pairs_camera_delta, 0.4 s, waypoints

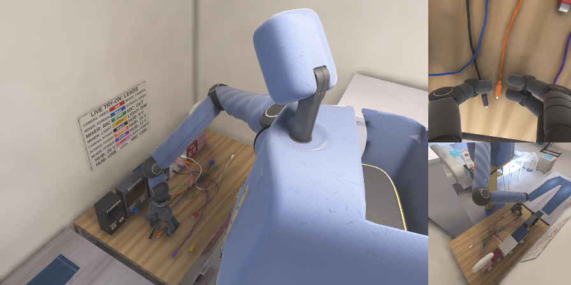R -240 401 1449, -6 80 60, 91 29 -29, 24, tips 0 -24 158, 15 23 160, -15 22 160. Base. Camera 1234, 4 -79 -61

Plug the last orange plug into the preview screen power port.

position x=-1 y=+14 z=+10 rotation rx=+0.0 ry=-0.1 rz=+0.1 grip=-10 thumb thumb_x=+0 thumb_y=+8 thumb_z=-3 index index_x=+0 index_y=-7 index_z=-2 middle middle_x=+0 middle_y=-8 middle_z=-3 | base forward=+0 left=+0 turn_left=+0.0
